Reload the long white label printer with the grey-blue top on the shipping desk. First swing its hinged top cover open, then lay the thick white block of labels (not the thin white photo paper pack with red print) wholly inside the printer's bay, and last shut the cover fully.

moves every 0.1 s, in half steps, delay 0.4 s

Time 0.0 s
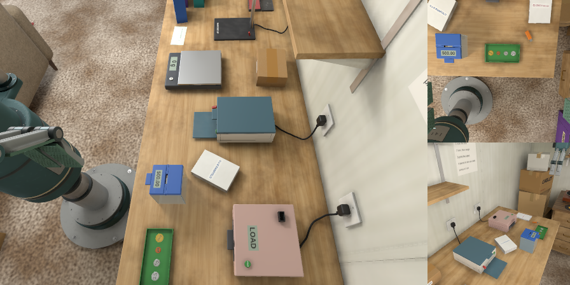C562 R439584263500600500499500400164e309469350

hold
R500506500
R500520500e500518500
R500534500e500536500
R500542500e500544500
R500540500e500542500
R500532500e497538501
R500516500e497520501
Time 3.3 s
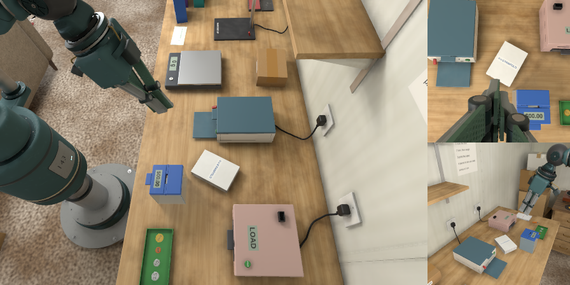C562 R461624347539592497499498400000e292482347

R521574572505496491500
R517580563504498493500
R515588553503498495500
R511592541504498498500
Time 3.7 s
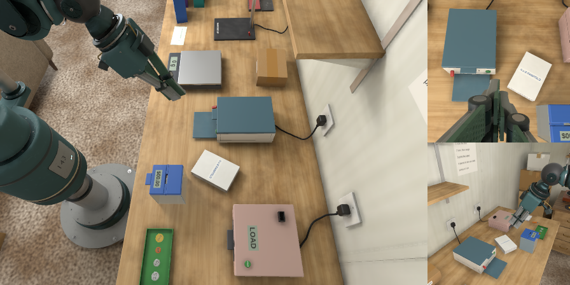C562 R467637366548588497499498400000e307481346

R509592528503498499500
R504576516
R502556508
R499530502
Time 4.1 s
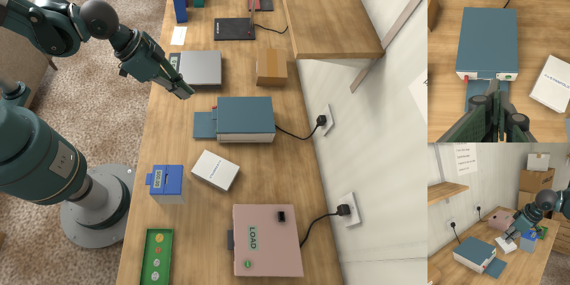C562 R470656379555584498499499400000e332482353

R500510500
hold
hold
R512526500
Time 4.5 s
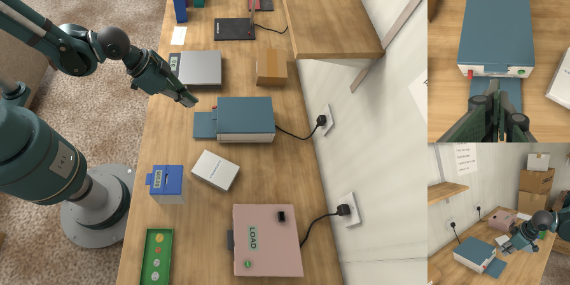C562 R471672382556583499500499400000e349485359

R525554501501502498500
R537572501
R533572499
R538568499499500502500
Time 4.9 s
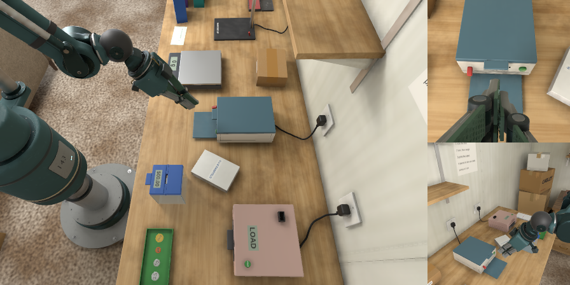C562 R471673382555584500500500400000e352486359

R537558501
R532544500
R523530500
R510500499
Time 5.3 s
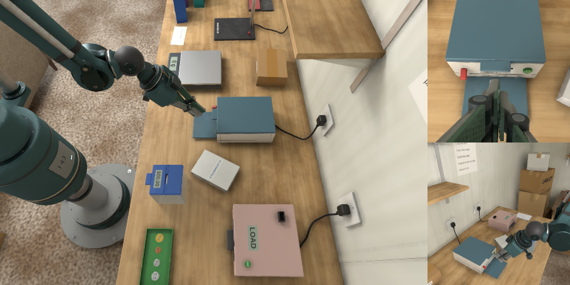C562 R479688382557582500499500400000e377496365

R502470501
R498442499
R504426500
R512414500
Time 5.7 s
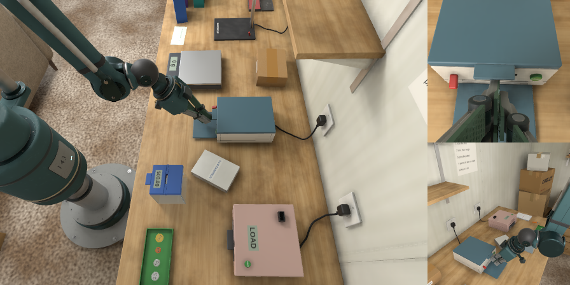C562 R485697382556583500499500400000e386501367

R519410499
R528412500
R535414500501500494500
R545418498501500487500
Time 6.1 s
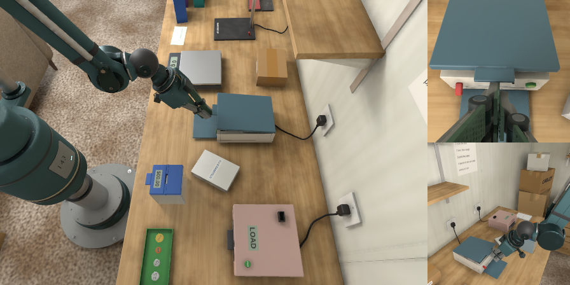C562 R486681382554584499499500400000e368492362

R552422498500500479500
R563428499500500477500
R570434499500500477500
R577442499500500477500
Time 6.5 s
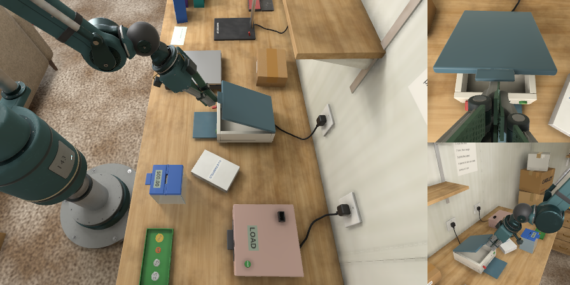C562 R492663382554584499499500400000e351486357

R580448498500500477500
R586456499500500477500
R589464498500500477500
R592472498500500477500
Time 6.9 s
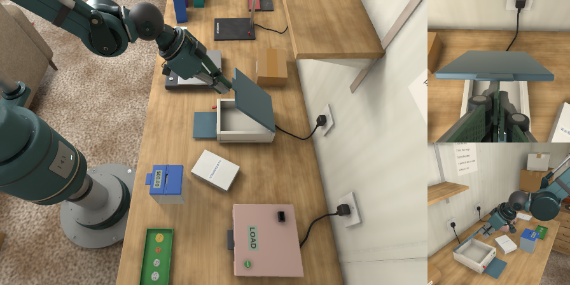C562 R508646382566575499499500400000e348485356

R592480498500500479500
R579488500501500482500
R560496500499500486500
R533500499499500490500
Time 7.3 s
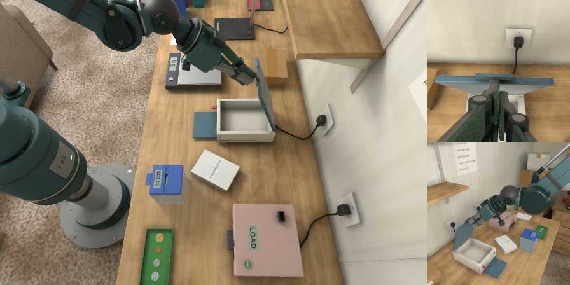C562 R527638382576565499499500400000e356487357

hold
R500500500
hold
R497500501500500500540
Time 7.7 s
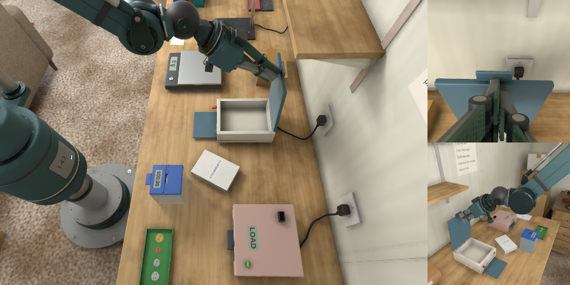C562 R540636381581558499499500400000e365490358

R472506500502504508540
R444512497504508516540
R423518485507512525540
R418526471507516532540
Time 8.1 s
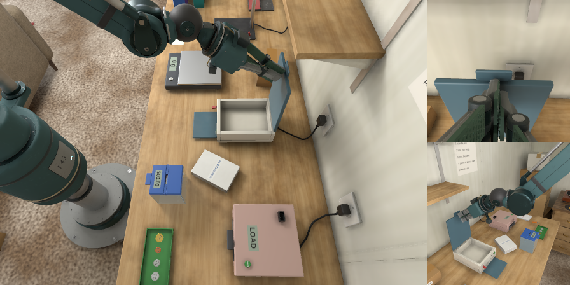C562 R540637381582558499499500400000e365490359

R423534453509516536540
R437542438509516536540
R448546426509516536540
R451546421508518537540
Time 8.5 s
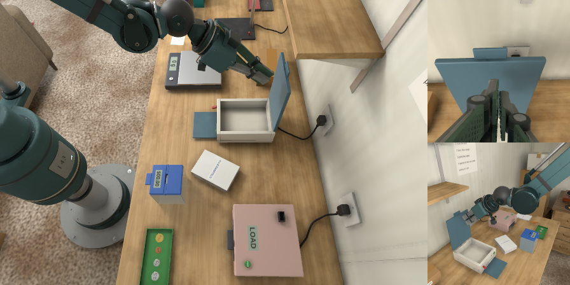C562 R527640379573568496492503400018e356487357

R454546416508518537540
R454548416507516536528
R456552417507516536500
R457556419508518537500
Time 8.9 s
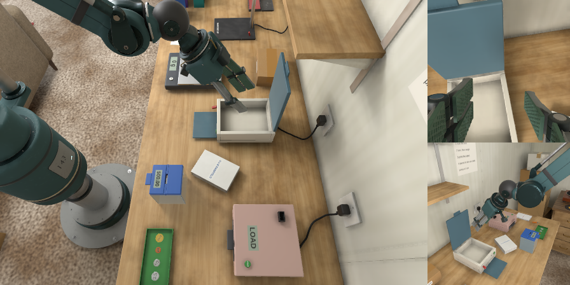C562 R513649365553584494478507403093e355487353

R460566426507518536500
R463578432505516535500
R471588446504514533500
R479594460505512528500
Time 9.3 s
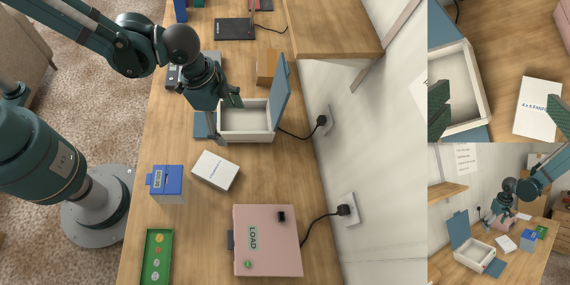C562 R503660347530595496465507406130e363489348

R490582478502508520500
R494562490500504512500
R498532496499502506500
R499510497500502504500
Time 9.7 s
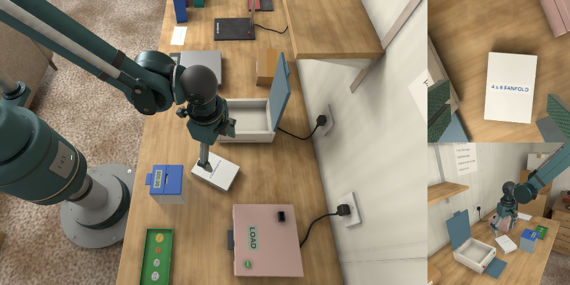C562 R496678333508600499454503411130e382498342

hold
hold
R502528501
R503554499
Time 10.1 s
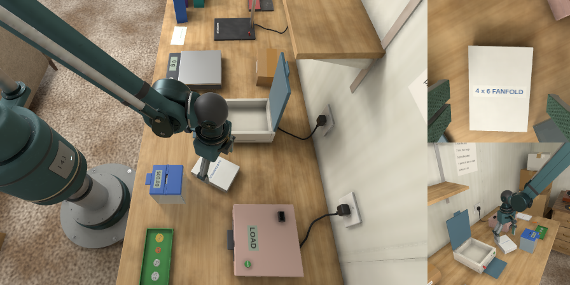C562 R494690331500600500451501413130e390502341

R503558499
R498546499
R500526500
R500506500
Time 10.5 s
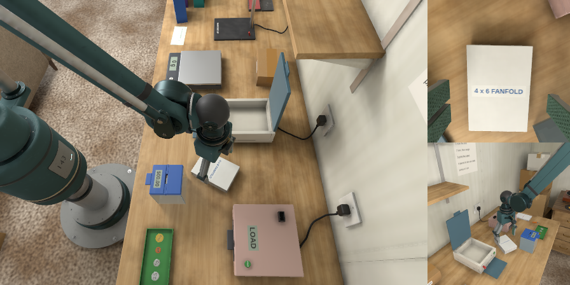C562 R495694331500600500451500413130e395505340

hold
R500500500500500500465
hold
hold
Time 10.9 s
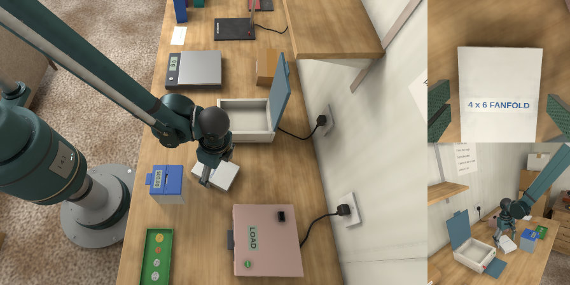C562 R495702331500600500451500413130e400509340

hold
hold
hold
hold
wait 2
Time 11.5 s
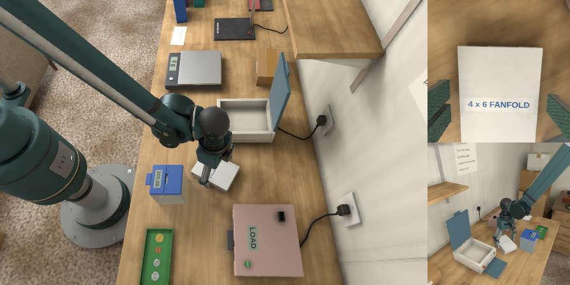C562 R495702331500600500451500413108e400509340

hold
R500474500
R500444500
R502420504500498500500
R509410512498496499500
R518416536498490499500
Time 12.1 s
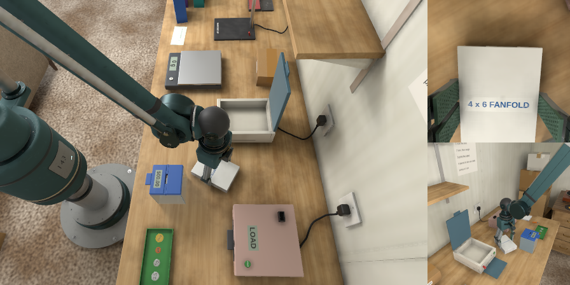C562 R495700331500600500451500413103e398508340

R532438560501484498500
R544468576501480498500
R547490583501478498500
R548500588501476498500
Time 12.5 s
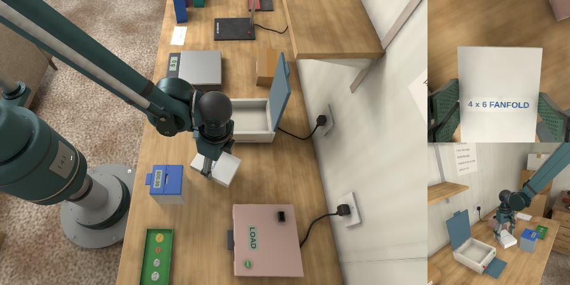C562 R496683333499600500453499412103e386500343

R548500588503476499500
R548500588503476499500
R548502588503476499500
R548502588502476497500
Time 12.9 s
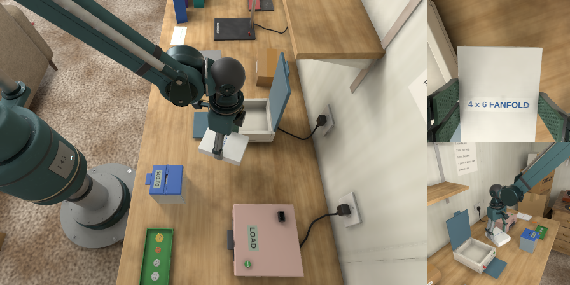C562 R505678350499600499468499405103e389501350

R545502582502478497500
R536500565503482499500
R527500546503486499500
R512500523
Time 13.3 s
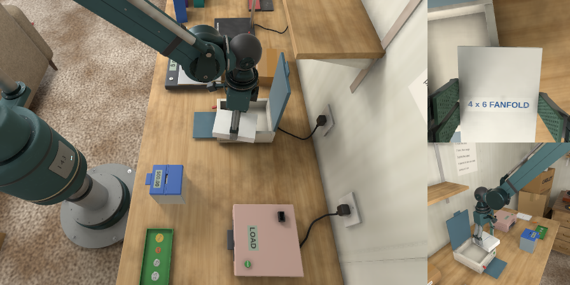C562 R516678370499600499486499401103e396506358

hold
hold
R503518499
R503538499
